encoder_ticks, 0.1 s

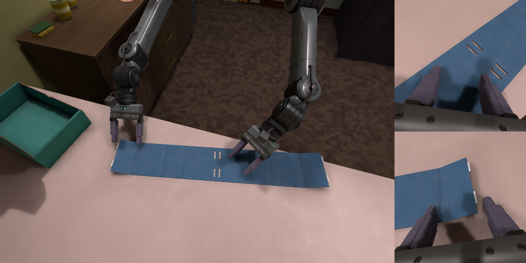R joints -2 -9 27 76 -16 -26 162, 518 -318 27, 74 -1 -67, 0 -100 1, 74. L joints 18 -6 9 47 -35 -33 149, 574 68 24, 45 -54 -71, -77 -64 0, 61. Torso joints 611. Base. Camera 856 -46 641, -53 -5 -84, -8 100 0
2025,1941,2350,2911,1871,1754,3894,74,2257,1981,2146,2579,1652,1676,3743,61,611,0,0,2048

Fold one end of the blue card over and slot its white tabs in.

2036,1933,2386,2889,1830,1760,3900,74,2263,1990,2148,2542,1653,1703,3726,61,612,0,0,2048
